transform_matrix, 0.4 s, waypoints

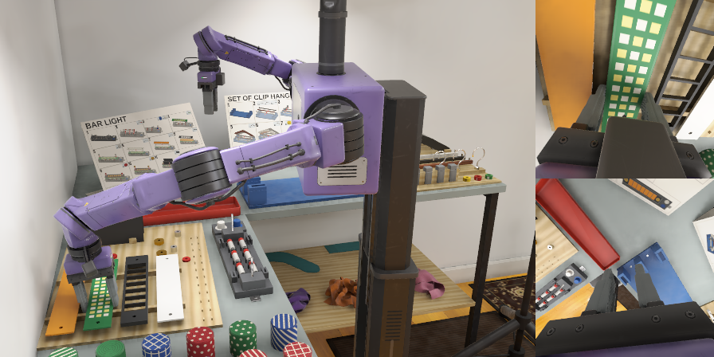R 366 -420 1130, 0 -1 -100, -25 -97 1, 32. L 589 228 853, -10 -2 -99, -98 -16 11, 55. Base. Camera 254 1282 1540, -4 -93 -36, -100 4 -1
right matrix: 0.969 -0.247 -0.001 0.366 -0.247 -0.969 -0.006 -0.420 0.001 0.006 -1.000 1.130; gripper: 0.032
left matrix: 0.157 -0.982 -0.105 0.589 -0.988 -0.156 -0.017 0.228 0.001 0.106 -0.994 0.853; gripper: 0.055
base: 0.000 0.000 0.000

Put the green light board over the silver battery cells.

right matrix: 0.969 -0.247 0.000 0.365 -0.247 -0.969 -0.005 -0.420 0.001 0.005 -1.000 1.130
left matrix: 0.158 -0.982 -0.105 0.551 -0.987 -0.157 -0.019 0.211 0.002 0.107 -0.994 0.890; gripper: 0.045
